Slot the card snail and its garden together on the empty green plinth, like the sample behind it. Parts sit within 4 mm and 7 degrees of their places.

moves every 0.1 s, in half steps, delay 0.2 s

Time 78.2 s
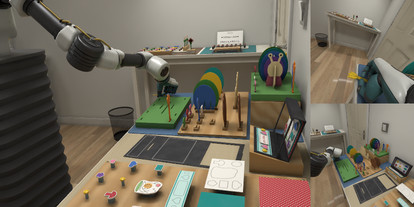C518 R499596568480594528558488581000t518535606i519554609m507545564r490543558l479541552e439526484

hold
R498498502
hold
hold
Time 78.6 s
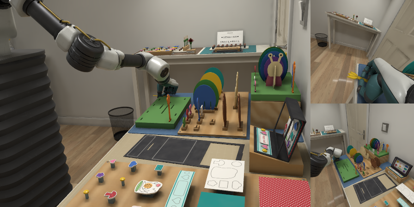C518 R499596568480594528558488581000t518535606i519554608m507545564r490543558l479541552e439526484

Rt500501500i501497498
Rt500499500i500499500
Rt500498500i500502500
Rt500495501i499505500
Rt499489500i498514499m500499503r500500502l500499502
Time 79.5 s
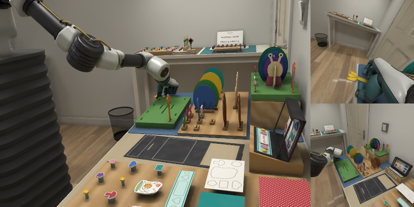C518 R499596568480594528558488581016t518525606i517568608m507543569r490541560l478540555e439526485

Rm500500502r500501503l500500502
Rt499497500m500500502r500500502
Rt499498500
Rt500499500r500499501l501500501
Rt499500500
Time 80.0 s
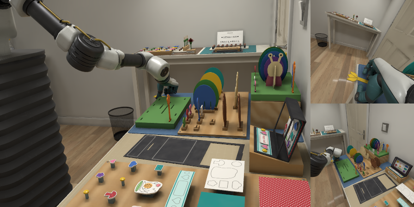C518 R499596568480594528558488581020t517521606i517568608m507543574r490541565l478540559e439526484

Rt500501500l501499501
Rr500500501
Rt500501500
hold
Rt499501501
R500494502t499501501
R498474502t499501501
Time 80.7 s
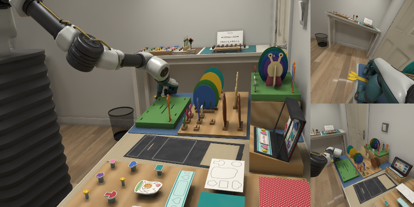C518 R499596568480594527558489581018t517522605i517568608m507544574r490540566l479539560e439526484

R498450502t499501501
R498440502t500503501
R496448501t501503500
R496466501
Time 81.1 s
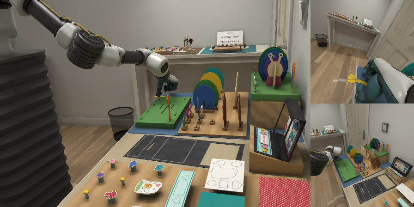C518 R499589568481594528558488581017t516524607i517568608m507544574r490540566l479539560e441522480

R498480502
hold
hold
hold
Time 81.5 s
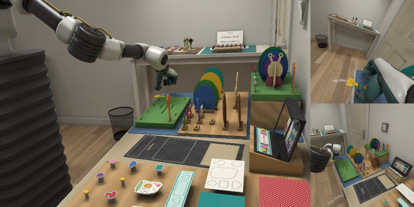C518 R499585568480594528558488581015t517526607i517568608m507544574r490540566l479539560e443518478

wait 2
Rt500500501i500501502
Rt501494508i500509510m499501511
Rt500481517i501523517m498514535
Rt500469515i503532513m499537546
Rt498471507i506526504m501557535
Rt498481500i506512499m502547515
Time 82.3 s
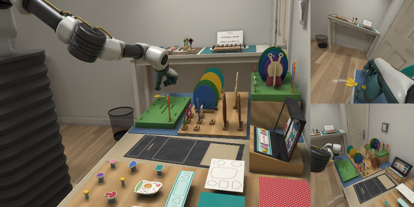C518 R499585568480594528558488581040t518513621i517586624m505550601r490540566l479539560e443518478

Ri503504499m501527502
Rt499497499
hold
R485494503498494498500t499512501i500488501m500489499
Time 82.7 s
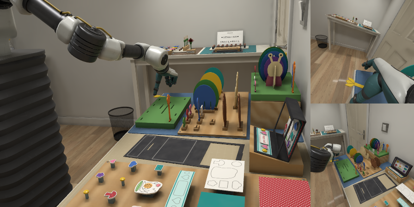C518 R499585568480594528558488581096t516488623i523605624m506605626r490540566l479539560e443518478

R464488508495482493500t500516501
R448488509492472486500t500515501i501488500m500489500
R444496504489470482500t500512500i501489500m500488500
R445506498486468477500t500513500i500488500m500488500
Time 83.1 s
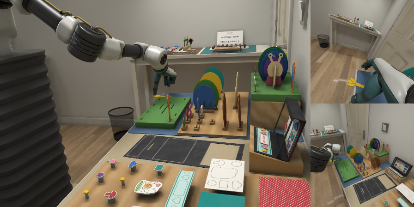C518 R495584569481595525551488585079t515501624i523594626m506596625r490540566l479539560e443517477

R450512495486468475500t500513500i500488500m500488500
R456514494486470475500t500511500i500488500m500488500
R459518491486472475500t500509500i500488500m500488500
R461520491484472473500t500509500i500488500m500488500
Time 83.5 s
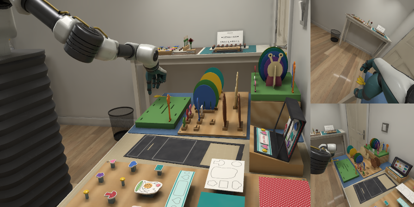C518 R486586568492599513531490595049t515516625i524579626m506581625r490540566l479539560e440519474

R461520489484470473500t500509500i500489500m500488500
R464520487485472471500t500505500i500494500m500495500
R464518487485472471500t500504500i500496500m500495500
R466518488485474471500t500501500m500499500
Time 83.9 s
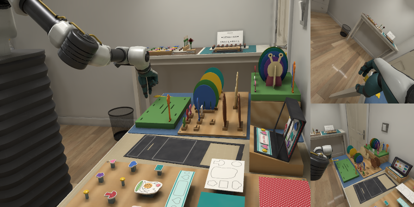C518 R480590566508600503511496599023t515527625i524564626m506565625r490540566l479539560e435524473

R468516486485474471500t500506498i499496499m500497499r500500498l500501498
R470512487485476471500t500502499i500499499r500500499l500501500
R472510487485478469500t500501500i500501500m500499500r500500501
R474508487483478469500r500500501l500500501
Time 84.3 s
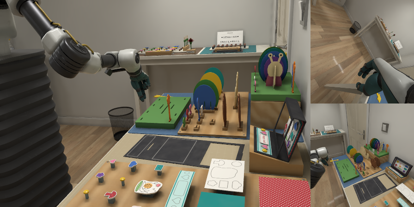C518 R474594563528596496493506600015t515532624i523560625m506562625r490540565l479539559e427530472

R478504488481480468500
R482500489481482468500
R486498489480484466500
R492496490478488466500
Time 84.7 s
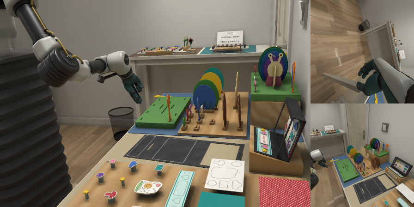C518 R470595560548587491482520596016t515531624i524562625m506562625r490540566l479540560e416537472

R497494493475490467500
R501494494473492469500
R505496497471494468500
R506498499469496470500
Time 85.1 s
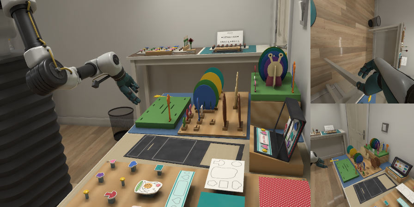C518 R470594557567573484480538590016t515531624i524562625m506562625r490540566l479540560e405544477

R505498505468498474500
R506498509466498476500
R507500516463496479500
R506502521463496481500
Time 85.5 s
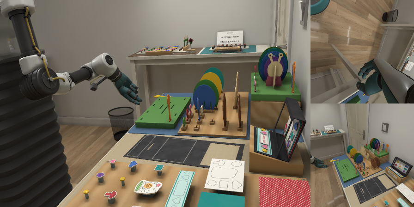C518 R472593556579555472487559579016t515531624i524562625m506562625r490540566l479540560e395551489

R503502529462494483500
R500500533460494485500
R502500537459492489500
R501498539461490491500
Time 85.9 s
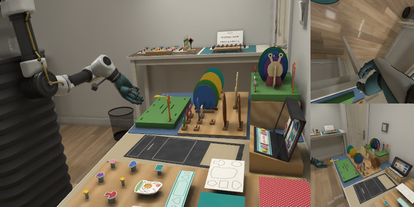C518 R473593560586536464493578562016t515531624i524562625m506562625r490540566l479540560e389554504

R503498541461488491500
R503498541461488491500
R507498542461488493500
R512500537460488495500
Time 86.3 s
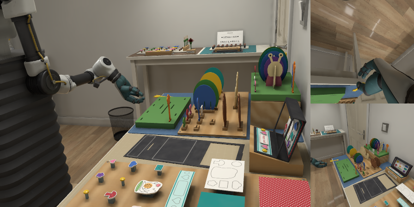C518 R474592568590521462495592538016t515531624i524562625m506562625r490540566l479540560e388554519

R519504530462488495500
R525508521466488496500
R531510508474492497500
R529508499482496499500
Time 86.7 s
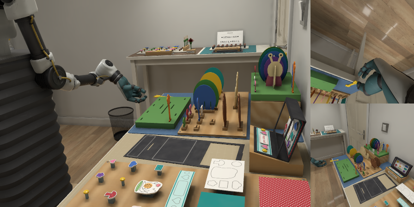C518 R477593574594508465496599512016t515531624i524562625m506562625r490540566l479540560e392551530

R519504497
hold
hold
hold
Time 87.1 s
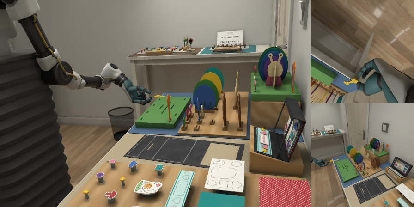C518 R483595575594503467497600501016t515531624i524562625m506562625r490540566l479540560e396550533

hold
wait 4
R509498494498498502500
R520498489497498504500
R527496486
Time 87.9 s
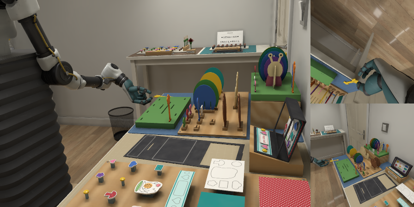C518 R483595575595504468496600501016t515531624i524562625m506562625r490540566l479540560e396550532

R526496490
R526498490
R524498492
R515498495
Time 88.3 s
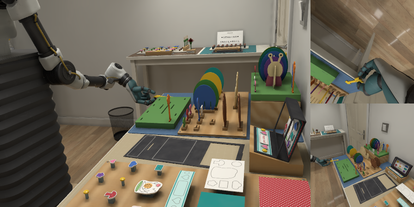C518 R488595572595505468495600500016t515531624i524562625m506562625r490540566l479540560e400550531

hold
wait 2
Rt500504500i500495500m500496500
hold
Rt500504500i500494500m500495500
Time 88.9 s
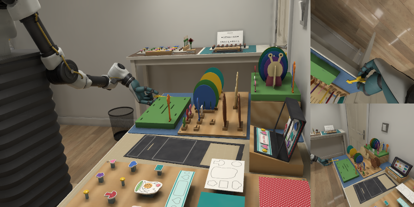C518 R491595572595505468495600500015t515532624i524562625m506562625r490540566l479540560e401550531

Rt500504500i500494500m500495500
Rt500504500i500494500m500495500
Rt500504500i500495500m500495500
Rm500496500
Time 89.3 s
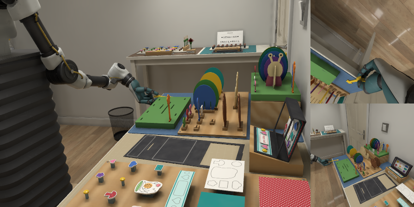C518 R491595572595505468495600500003t515537624i524554626m506555625r490540566l479540560e401550531

Rt500507497i499496498m500498498r500500499l500500499
Rt501515494i498493496m499495496r500500497l500500497
Rt502520491i497491495m499493495
Rt502518493i497491496m499492496r500500497l501501497
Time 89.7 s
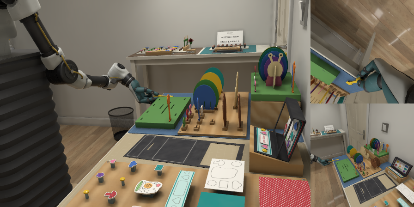C518 R491595572595505468495600500000t515538624i524551626m506553625r490540565l479540559e401550531

Rr500500497
Rr500500497l501501498
Ri498490496r500500497l500500498
hold
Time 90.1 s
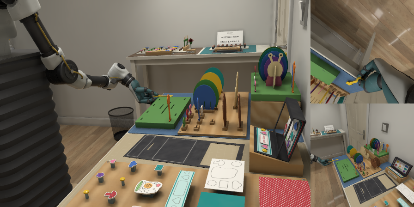C518 R491595572595505468495600500000t515540623i523552625m505553625r490540561l479540556e401550531

R498494500r500501497l500500498
R498480500
R498464500t503517493l500501498
R498460500r499501499
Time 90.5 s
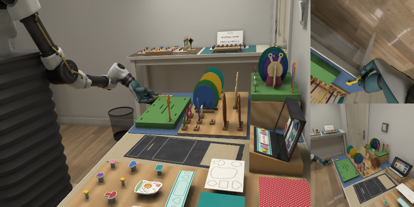C518 R490595572595505468495600500000t515540624i524551625m505553625r490541558l479541553e401550531

R496466499
R496478499
R498486500r500501499l500500499
hold
